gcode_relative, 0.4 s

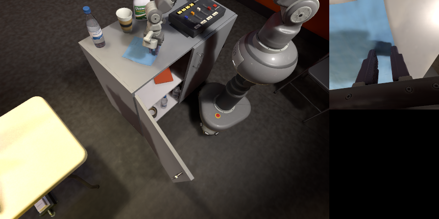R 628 1 850, 0 0 -100, -95 31 -1, 26. Camera 585 684 1536, -3 -42 -90, -100 -3 5

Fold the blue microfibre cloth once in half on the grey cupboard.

G91 G1 X0.3 Y-0.2 Z-7.3
